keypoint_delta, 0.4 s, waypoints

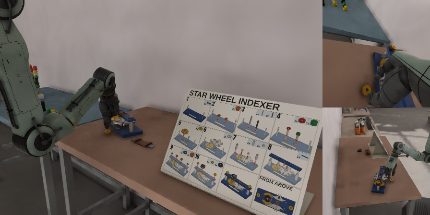R -251 386 1120, 0 100 0, -3 0 100, 23, tips 20 27 148, 20 86 150, 8 52 89, -13 48 79. Base. Camera 442, 0 27 96, 100 1 0

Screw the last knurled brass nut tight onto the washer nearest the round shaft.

R503513498502499504498499495t500501500i499498500m500500500r500500499 B500500500
